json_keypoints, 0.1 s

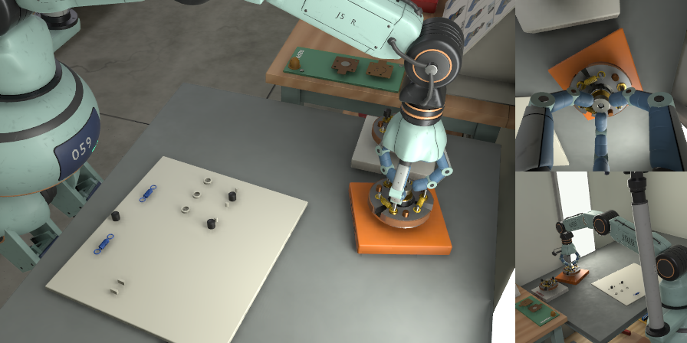R 674 -1 76, 0 -1 -100, 77 -63 1, 25, tips 0 -21 132, 18 10 132, -18 10 132. Base. Camera 666 -708 717, -24 70 -67, 95 32 0
{"arm": {"points": [673.8, 0.9, 195.8, 656.7, 13.7, 75.6, 691.7, -14.9, 76.1], "thumb": [0.0, -20.7, 132.1], "index": [18.2, 10.2, 132.3], "middle": [-17.6, 10.1, 132.2]}, "base": [0.0, 0.0, 0.000]}

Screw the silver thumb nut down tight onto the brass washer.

{"arm": {"points": [673.2, 0.4, 196.0, 651.6, 4.2, 75.8, 697.2, -5.6, 76.3], "index": [18.9, 10.9, 132.3], "middle": [-18.7, 10.9, 132.1]}, "base": [-0.1, 0.0, 0.000]}
